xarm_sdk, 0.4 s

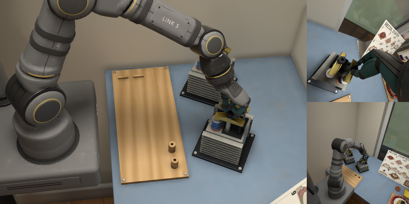R 503 2 166, -9 10 -99, 74 -66 -14, 4, tips 14 29 105, 13 53 106, 5 37 53. Base. Camera 230 -694 1071, 8 64 -77, 99 -12 0
arm.set_servo_cartesian([503.0, 2.5, 166.4, -172.1, -0.7, 47.8])
arm.set_gripper_position(42)
arm.move_thumb(13.6, 28.6, 104.6)
arm.move_index(12.8, 53.1, 105.7)
arm.move_middle(5.4, 37.2, 52.9)
base.move(0.0, 0.0, 0.0)

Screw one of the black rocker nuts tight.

arm.set_servo_cartesian([502.2, 1.8, 166.0, -172.8, 0.0, -8.7])
arm.set_gripper_position(0)
arm.move_thumb(15.1, 39.7, 100.5)
arm.move_index(14.9, 38.6, 101.1)
arm.move_middle(5.4, 38.0, 52.1)
base.move(-0.1, 0.0, 0.0)
